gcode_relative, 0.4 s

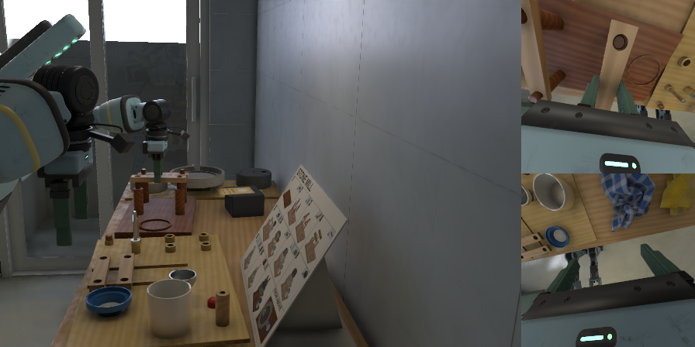R 372 -317 1078, -1 -1 -100, 1 -100 1, 110. L 444 488 942, -1 -1 -100, -4 -100 1, 31. Base. Camera 562 -1108 1358, 12 96 -24, 99 -12 3

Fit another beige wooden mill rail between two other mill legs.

T2 G91 G1 X0.3 Y0.2 Z-10.1 A0.0 B0.0 C0.0 S0.0
